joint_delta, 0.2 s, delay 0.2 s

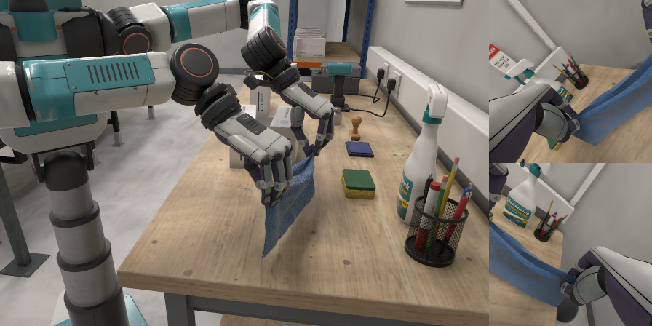R joints 88 1 -89 84 -134 67 -115, 552 214 1039, 12 6 -99, 89 44 14, 0, tips 22 42 121, 21 57 122, 4 55 123, -12 56 119, -28 57 107. L joints -21 101 14 126 51 -64 81, 460 400 1038, 7 3 -100, -89 -45 -7, 0, tips 21 -43 121, 21 -58 122, 4 -55 123, -13 -56 119, -28 -57 107. Torso joints 443. Camera 919 -110 1319, -73 54 -42, 59 81 0

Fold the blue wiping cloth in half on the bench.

R511419512319544442409500t500503499i500499500m500500500r500500500l500500500 L434578536383564594465500t501498499i500502500m500500500r500499500l500500500
